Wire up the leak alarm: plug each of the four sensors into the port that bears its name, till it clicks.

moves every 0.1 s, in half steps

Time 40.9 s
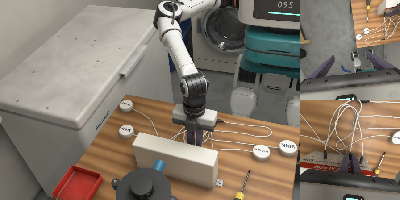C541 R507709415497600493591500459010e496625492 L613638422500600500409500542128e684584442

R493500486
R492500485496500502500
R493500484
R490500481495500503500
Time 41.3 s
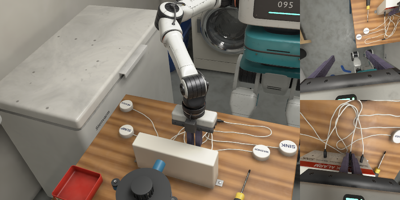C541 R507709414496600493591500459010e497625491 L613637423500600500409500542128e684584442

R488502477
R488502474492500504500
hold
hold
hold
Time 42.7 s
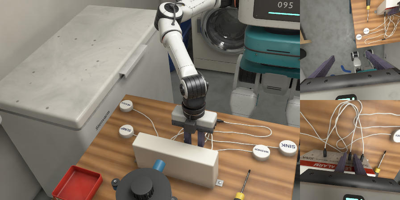C541 R506709413496600492591500459027e496625491 L613638422500600500409500542128e684584442

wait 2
R502492504
R504486511
R510478519503492500500
R515474529503480500500
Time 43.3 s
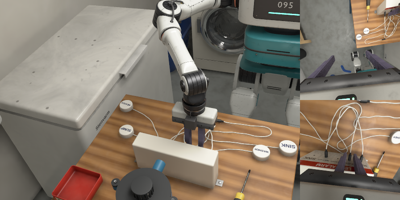C541 R508707416496600492592500461027e495623493 L613638422500600500409500542128e684584442

R518476534501472498500
R521482537504466498500
R521486537506464500500
R523490538504464498493
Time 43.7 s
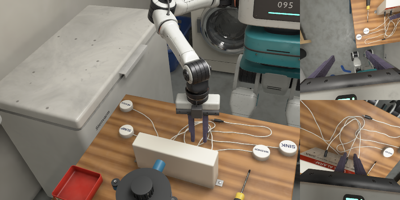C541 R512702423498600494599500484027e491620498 L613638422500600500409500542128e684584442

R523494541504464498500
R523496541506464500500
R525498539504462501500
R525502539503462500500e490490518
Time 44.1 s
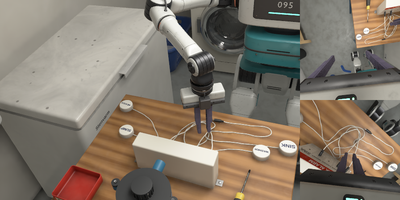C541 R517701432500600496599501512020e488619502 L613638422500600500409500542128e684584442

R525504539503464500500e492494512
R523506541504464501500e494496510
R525508539504464501500e494498510
R523510538504464501500e495506506
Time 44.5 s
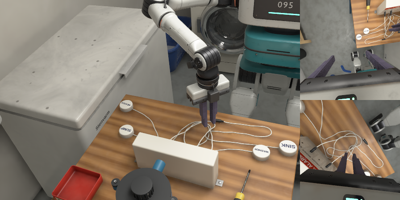C541 R522702441500600498592501539020e486618505 L613638422500600500409500542128e684584442

R523512538504464501500e495504506
R523514538504464501500
R524516536504464501500
R523518538504464501500
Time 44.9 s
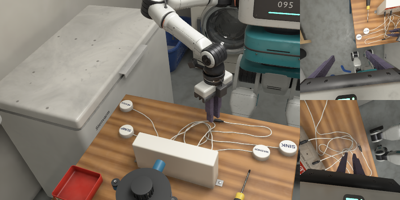C541 R528705449499600501578500563020e485619507 L613638422500600500409500542128e684584442

R521520537503464503500
R521522534503464503500
R521528531503464503500
R518530528503464503500
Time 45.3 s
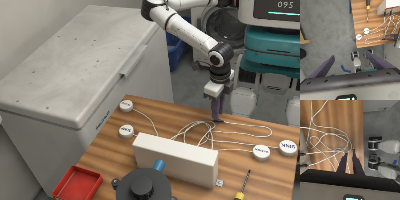C541 R532710456496600502558500582020e485621506 L613638422500600500409500542128e684584442

R513530522502466501500
R510528513502468501500
R506520508502476501500
R503512503500484503500
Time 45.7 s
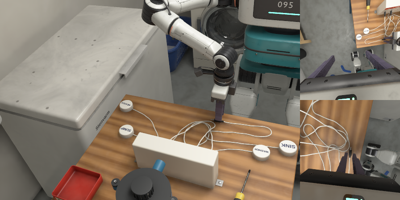C541 R534716460494600502537500593020e486623505 L613638422500600500409500542128e684584442

R500506500
R500502500500498500500
hold
hold
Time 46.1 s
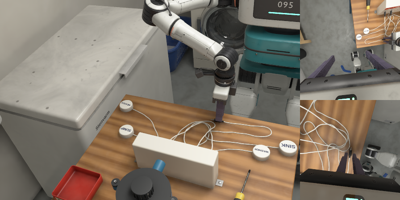C541 R534717460493600502534500594020e486623504 L613638422500600500409500542128e684584442

R500506500
R499514502
R500522503500498500500
R502526501e502508494
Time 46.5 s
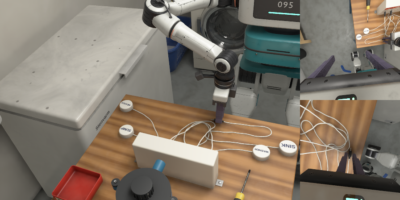C541 R535720460494600502533500594020e486625504 L613638422500600500409500542128e684584442

R500520500e506504492
R498512499
hold
hold
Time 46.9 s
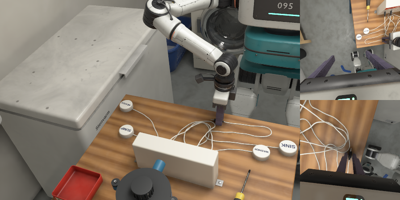C541 R534723460493600502533500594020e486626503 L613638422500600500409500542128e684584443

R500500500500500500480
hold
hold
hold
hold
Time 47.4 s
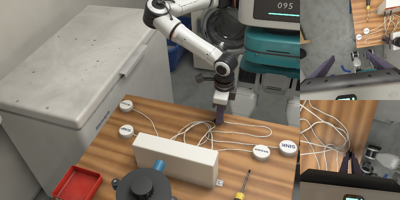C541 R534723460493600502533500594010e486626503 L613638422500600500409500542128e684584443

hold
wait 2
R496482499500490500500
R488464495500480500500
R465448489500472500500
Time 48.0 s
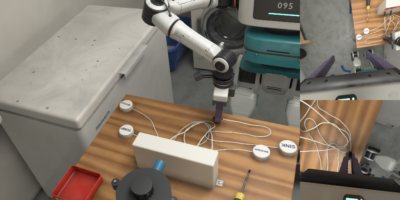C541 R532718459493600501524500597010e486624505 L613638422500600500409500542128e684584443

R440442481502468501500
R425448474500464500500
R421462472500464500500
R420472471502464501500
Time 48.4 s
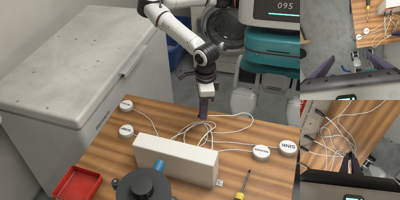C541 R516707454494600500498500600010e481620514 L613638422500600500409500542128e684584443

R421478470500464503500e492494519
R422484471499464502500e494496513
R424488472499464502500
R430492472499462502500
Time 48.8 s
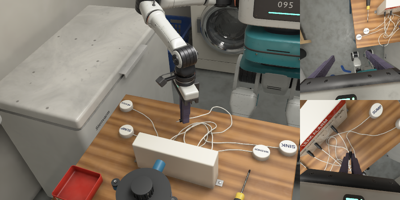C541 R500704447493600498471500596010e479620518 L613638422500600500409500542128e684584442

R434496473500462503500
R438500474500464503500
R441502474499464502500
R445504475500464500500
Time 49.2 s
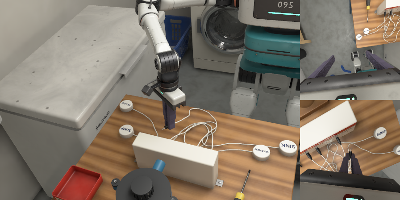C541 R486704442494600496446500584010e479622517 L613638422500600500409500542128e684584442

R450506476500464500500
R457510477499462502500
R464514477499462502500
R473514480499464502500
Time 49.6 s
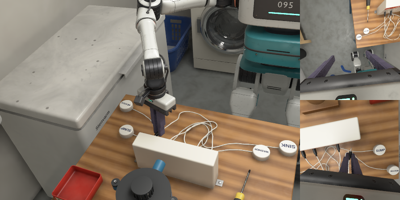C541 R477706437495600494425500566010e480625515 L613638422500600500409500542128e684584442

R479516482499464502500
R485514487499466502500
R492510494499468502500
R498504496499476502500
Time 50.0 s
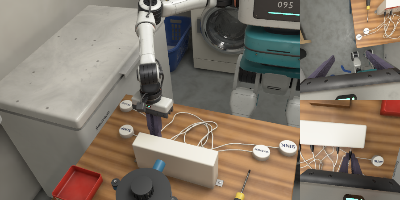C541 R475709434496600492411500545010e480628513 L613638422500600500409500542128e684584442

R498502499500484500500
hold
hold
hold
R500500497
